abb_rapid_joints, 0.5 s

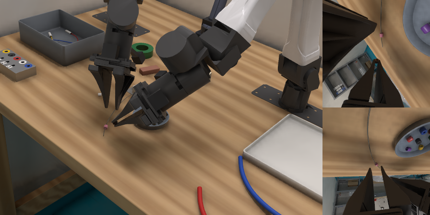R joints 46 33 84 29 99 15, 424 56 39, 49 29 -83, -48 88 2, 20. L joints 14 12 130 -14 75 48, 466 117 48, 68 -44 -58, -15 70 -70, 7. Camera 956 615 556, -65 -52 -56, -67 74 9
T_ROB_R: MoveAbsJ [46.0,33.3,84.0,29.3,98.7,15.0], vmax, fine, tool0;
T_ROB_R: g_MoveTo 20.0;
T_ROB_L: MoveAbsJ [14.5,11.5,129.8,-14.3,75.1,48.5], vmax, fine, tool0;
T_ROB_L: g_MoveTo 6.7;

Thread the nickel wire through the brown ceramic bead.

T_ROB_R: MoveAbsJ [46.2,34.0,84.5,28.0,100.2,15.5], vmax, fine, tool0;
T_ROB_L: MoveAbsJ [10.5,16.2,138.4,-35.8,70.7,60.6], vmax, fine, tool0;
T_ROB_L: g_MoveTo 2.7;
